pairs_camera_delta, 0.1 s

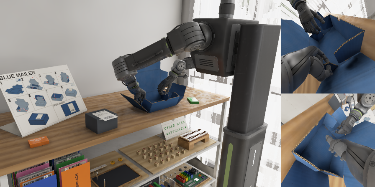R 171 1 1514, 2 87 49, -89 24 -38, 0, tips 54 80 67, 19 68 88, 4 75 96, -11 66 89, -26 58 77. L -3 60 1433, -8 94 33, -72 18 -67, 0, tips 12 -31 91, 16 -42 91, 6 -38 50, -9 -36 45, -19 -35 43. Base. Camera 487, 2 -96 -27

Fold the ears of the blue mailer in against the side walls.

R: position x=+46 y=-29 z=-2 rotation rx=+4.9 ry=+1.0 rz=+2.1 thumb thumb_x=+0 thumb_y=+0 thumb_z=+0 index index_x=+1 index_y=+0 index_z=+0 middle middle_x=+0 middle_y=-4 middle_z=-2 ring ring_x=+0 ring_y=+0 ring_z=+0 little little_x=+0 little_y=+0 little_z=+0 | L: position x=-2 y=+8 z=+3 rotation rx=-1.0 ry=+0.0 rz=-0.8 thumb thumb_x=+5 thumb_y=-18 thumb_z=-12 index index_x=+4 index_y=+14 index_z=-12 middle middle_x=+0 middle_y=+0 middle_z=+2 ring ring_x=+0 ring_y=+1 ring_z=+2 little little_x=+0 little_y=+0 little_z=+0 | base forward=+0 left=+0 turn_left=+0.0
